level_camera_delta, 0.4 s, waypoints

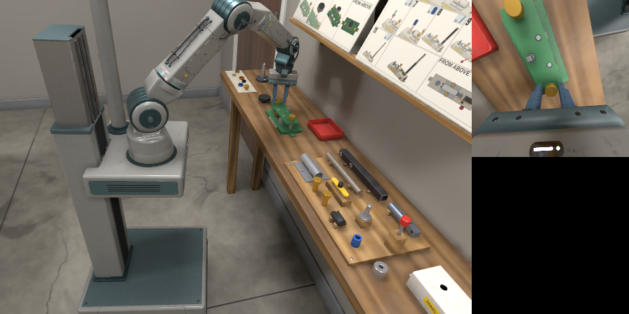R 213 609 1269, -1 100 -1, -100 -1 3, 32. Base. Camera 679, 3 58 81, 100 -6 0

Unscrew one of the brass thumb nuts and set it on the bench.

R499500501499608499500 B500500500
